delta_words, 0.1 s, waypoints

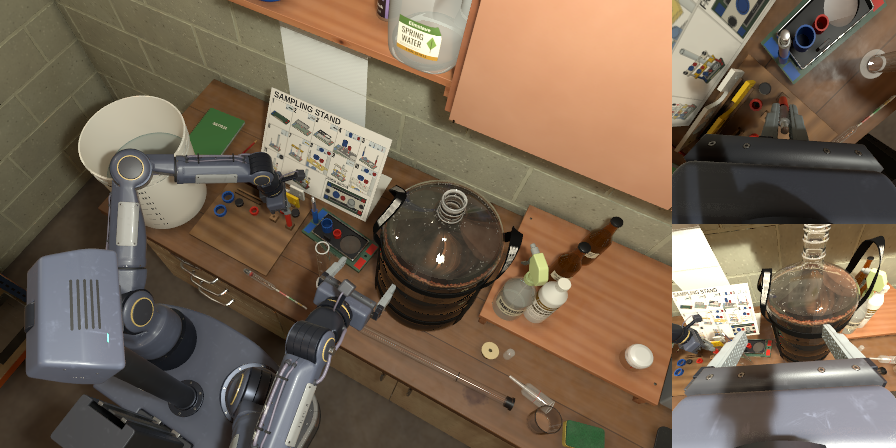R 39 987 392, 47 47 75, 85 0 -53, 109. L -179 1312 745, 20 98 2, 11 0 -99, 13. Base. Camera 1448, -2 89 46, 100 2 0

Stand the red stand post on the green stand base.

R near 1 tipaway 0 L right 50 up 50 near 20 cw 1 tipright 1 close 12 B500500499
